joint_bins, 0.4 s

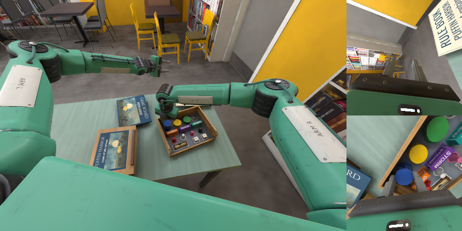R joints 85 -2 -104 82 -94 75 -84, 520 139 69, 0 0 -100, -19 -98 0, 46. L joints 97 40 -122 78 70 4 -50, 841 214 216, 75 -54 -37, -38 9 -92, 41. Torso joints 657. Base. Camera 131 19 641, 61 13 -78, 22 -98 0

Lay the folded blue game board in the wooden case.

128 128 128 128 128 128 128 95 129 143 94 90 17 241 193 95 128 128 128 128
